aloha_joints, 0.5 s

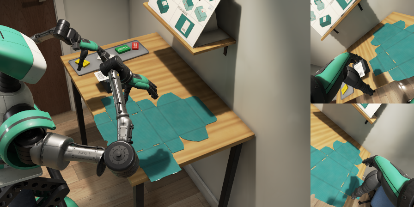R joints 99 48 -66 121 67 -98 66, 478 -119 281, 0 0 -100, 100 0 0, 96, tips 15 -12 123, 21 106 124, 4 106 125, -13 107 122, -28 104 102. L joints 59 60 -26 137 62 -104 54, 424 209 246, 0 0 -100, -100 0 0, 96, tips 15 12 123, 21 -106 124, 4 -106 125, -12 -107 122, -28 -104 102. Torso joints 224. Base. Camera -37 -1125 1255, 38 65 -66, 87 -49 2
[1.034, 1.052, -0.461, 2.386, 1.091, -1.812, 0.939, 1.00, 0.015, 0.012, 0.123, 0.021, -0.106, 0.124, 0.004, -0.106, 0.125, -0.012, -0.107, 0.122, -0.028, -0.104, 0.102, 1.722, 0.839, -1.146, 2.107, 1.173, -1.710, 1.149, 1.00, 0.015, -0.012, 0.123, 0.021, 0.106, 0.124, 0.004, 0.106, 0.125, -0.013, 0.107, 0.122, -0.028, 0.104, 0.102, 0.224, 0.000, 0.000, 0.000]

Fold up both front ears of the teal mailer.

[1.022, 1.066, -0.448, 2.394, 1.100, -1.804, 0.939, 1.00, 0.015, 0.012, 0.123, 0.021, -0.106, 0.124, 0.004, -0.106, 0.125, -0.012, -0.107, 0.122, -0.028, -0.104, 0.102, 1.725, 0.834, -1.146, 2.112, 1.174, -1.717, 1.157, 1.00, 0.015, -0.012, 0.123, 0.021, 0.106, 0.124, 0.004, 0.106, 0.125, -0.013, 0.107, 0.122, -0.028, 0.104, 0.102, 0.224, 0.056, -0.051, -0.045]
